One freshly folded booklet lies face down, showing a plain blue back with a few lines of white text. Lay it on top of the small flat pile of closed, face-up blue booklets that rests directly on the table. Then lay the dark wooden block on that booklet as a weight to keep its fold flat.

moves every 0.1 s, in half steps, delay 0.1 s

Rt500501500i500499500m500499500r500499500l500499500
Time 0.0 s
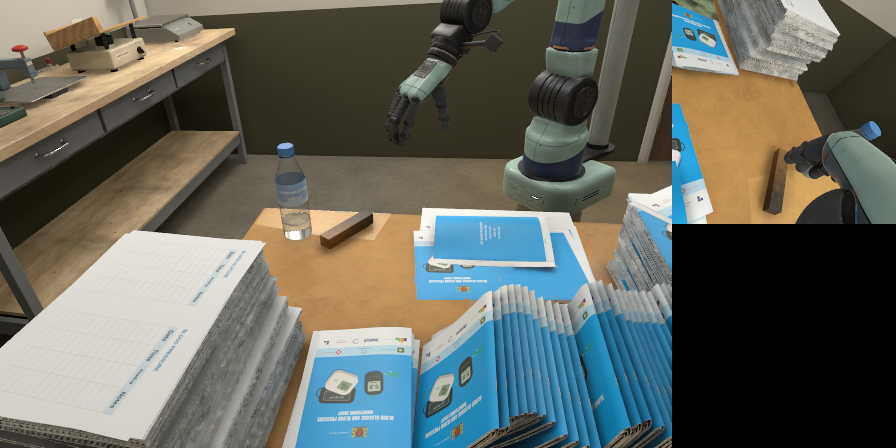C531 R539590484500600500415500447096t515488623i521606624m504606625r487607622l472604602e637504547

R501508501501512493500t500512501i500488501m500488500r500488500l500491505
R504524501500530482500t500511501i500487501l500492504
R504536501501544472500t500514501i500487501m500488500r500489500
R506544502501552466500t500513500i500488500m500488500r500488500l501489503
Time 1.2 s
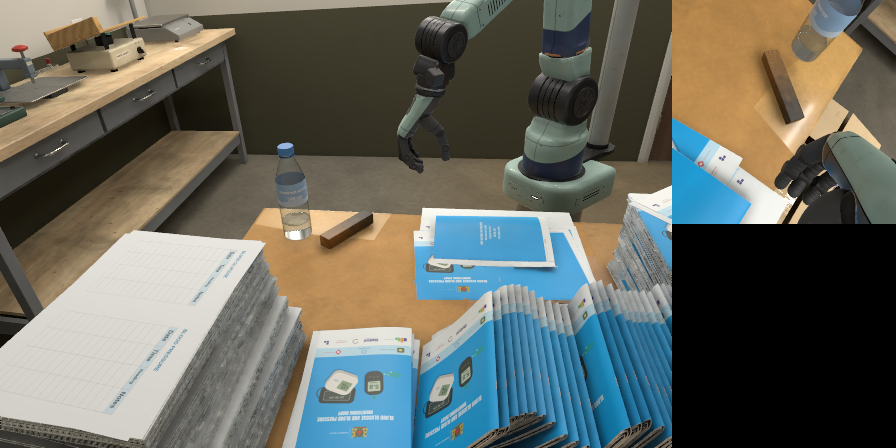C531 R544608485545588483415548521036t515522624i521571625m504574625r488575622l473577609e617505536

R507546507502554464500i500503501
R510548506502554464500
R513548506502550467500i500502500
R519550509502544470500
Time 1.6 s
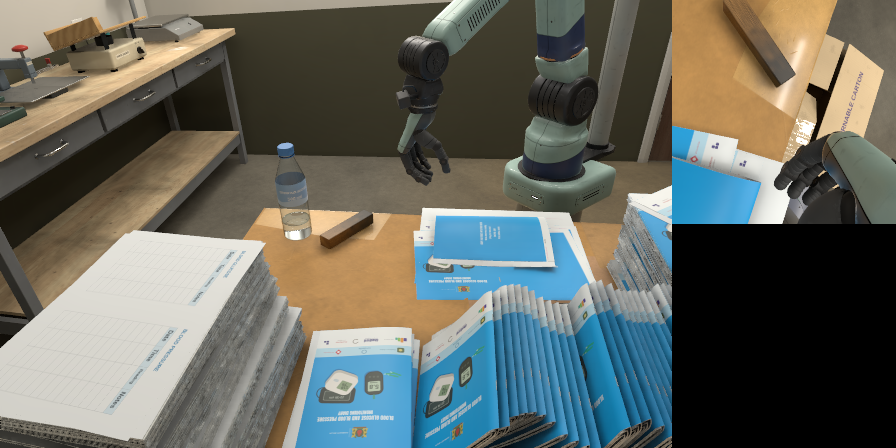C531 R546615486554578468437563546039t515520624i521574626m504574625r488575622l473577609e608507531

R526550510501536474500
R533554511502530480500
R529542507501522487500
R517526505
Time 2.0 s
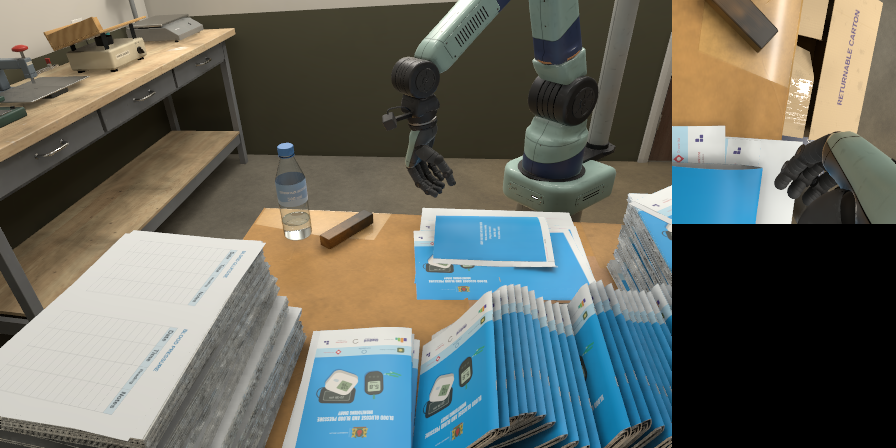C531 R551624487557571458456569557040t515520624i521574625m504574625r488575622l473577609e604509529

hold
R501502501
hold
hold
R500514500
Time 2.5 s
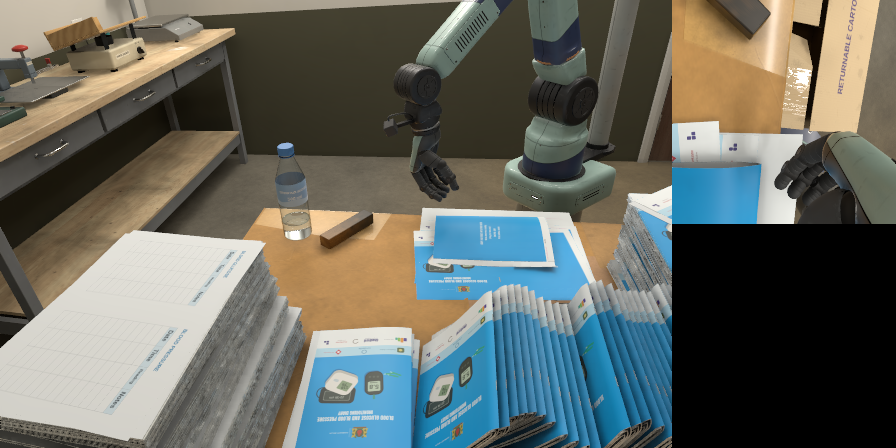C531 R551625487556570457457570558040t515520624i521574625m504574625r488575622l473577609e603509529

R503534500500498500500
R504550501
R506552500
R503544500
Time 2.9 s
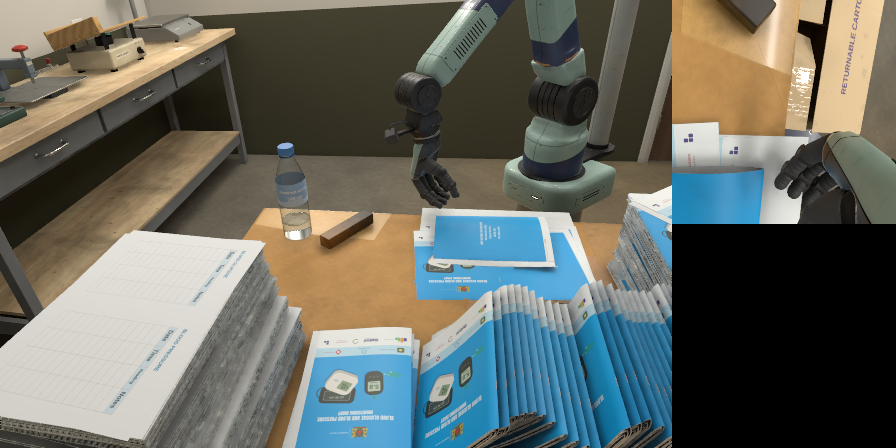C531 R552632487557570457457570557040t515520624i521574625m504574625r488575622l473577609e600511527

R503534500
R500520500
R500510500
hold
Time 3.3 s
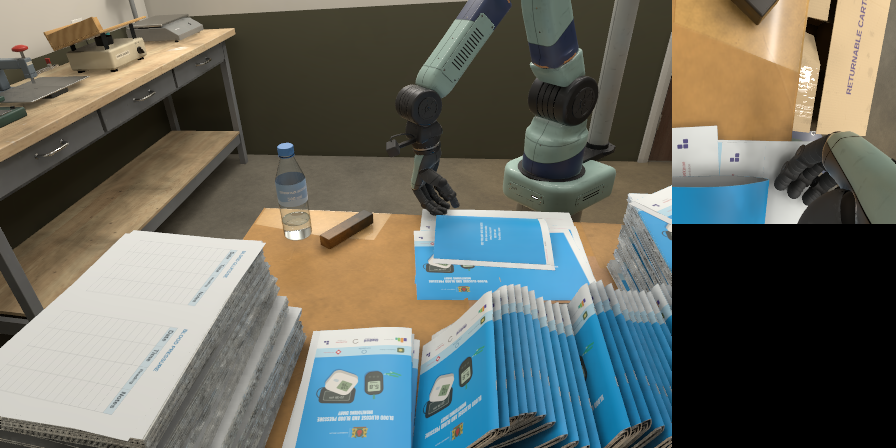C531 R552636487557570457457570557039t515520624i521572625m504574625r488575622l473577609e597512526

hold
Ri500503501
R503496500i500504501
R504492498
R506492490i501504500
R507494480i501503500
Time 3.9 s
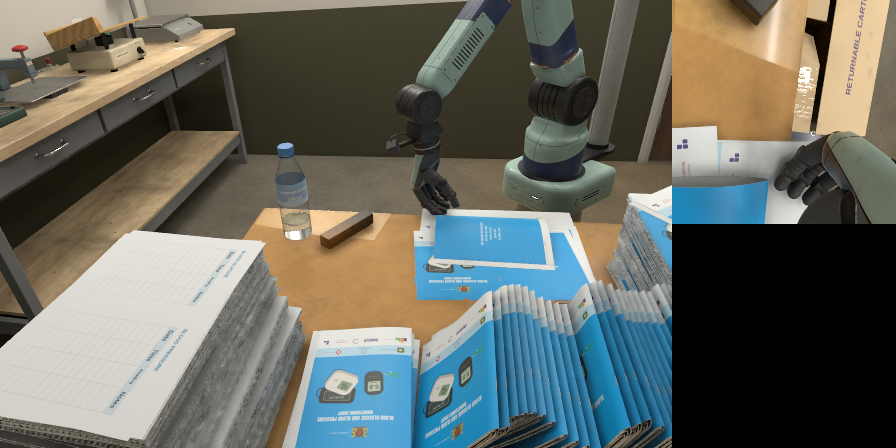C531 R552635487557570457457570557040t515520624i521575626m504574625r488575622l473577609e598512526

R510496471i500500499
R512496468i500498500
R514498467
R514498467
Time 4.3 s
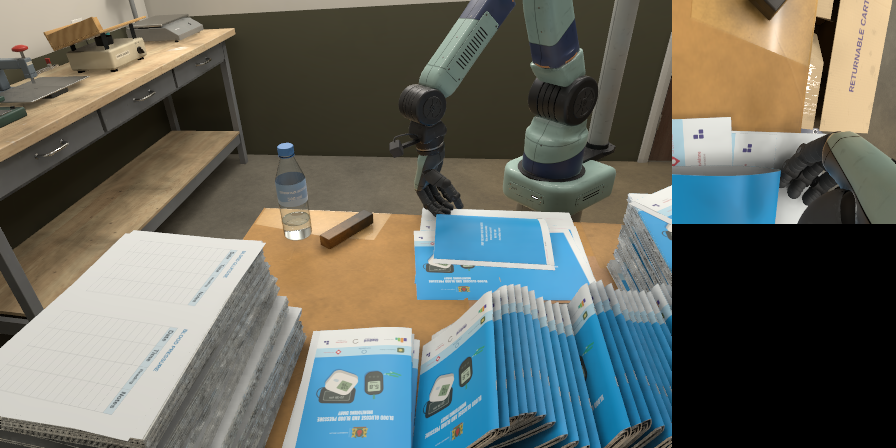C531 R554634482557570457457570557040t515520624i521575625m504574625r488575622l473577609e599512524

R512498471
R511498475
R506500484
hold
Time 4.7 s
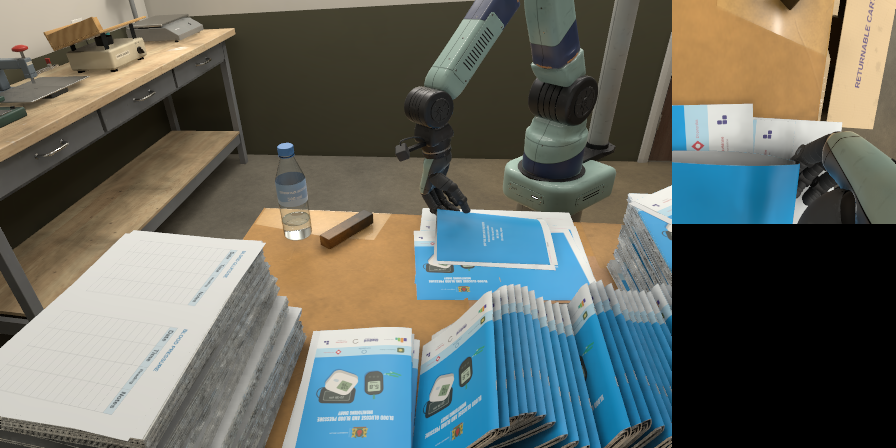C531 R556634477557570457457570557040t515520624i521574626m504574625r488575622l473577609e599512523

hold
hold
Rt500505500i500495500m500495500r500495500l500496500
hold
Ri500494500m500495500r500495500
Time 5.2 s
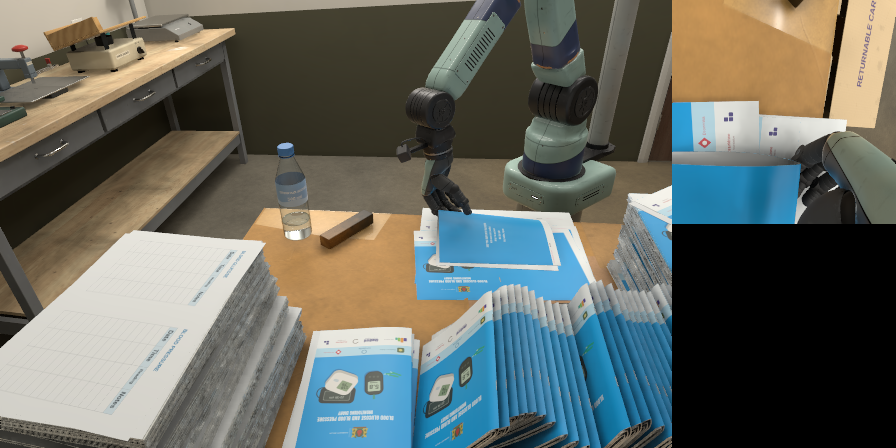C531 R556634477557570457457570557033t515523624i521571626m504571625r488571622l473574609e599512523

Rt500504500i500494500m500495500r500494500l500496500
Rt500504500i500494500m500495500r500495500l500496500
Rt500504500i500494500m500495500r500494500l500496500
Rt500504500i500494500m500495500r500494500l500495500
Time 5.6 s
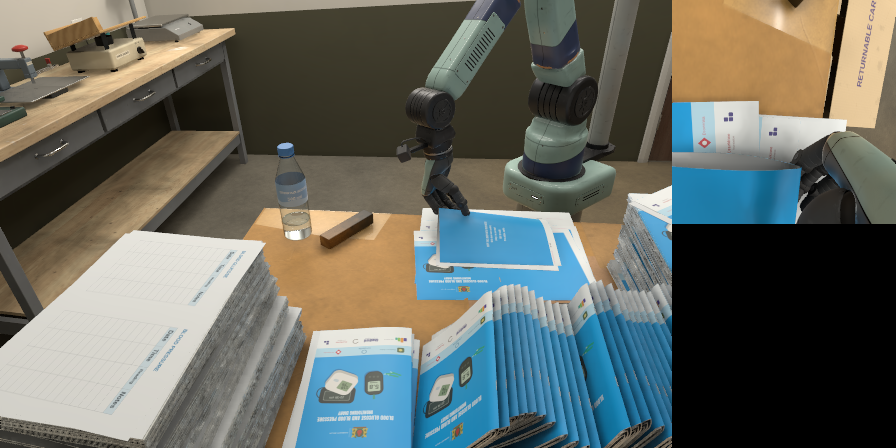C531 R556634477557570457457570557022t515527624i521564626m504565625r488565622l473570609e599512523

Rt500504500i500494500m500495500r500494500l500495500
Rt500504500i500494500m500494500r500494500l500495500
Rt500504500i500493500m500494500r500494500l500494500
Rt500505500i500493500m500494500r500494500l500494500
